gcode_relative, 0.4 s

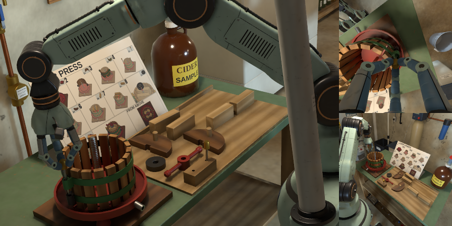R 438 400 199, -5 -2 -100, 85 52 -5, 11, tips 0 -14 147, 12 7 146, -12 7 147. Base. Camera -475 1050 865, 58 -67 -46, -78 -62 -8

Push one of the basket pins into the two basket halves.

G91 G1 X0.1 Y0.3 Z-9.2 A0.0 B0.0 C0.0 S0.0
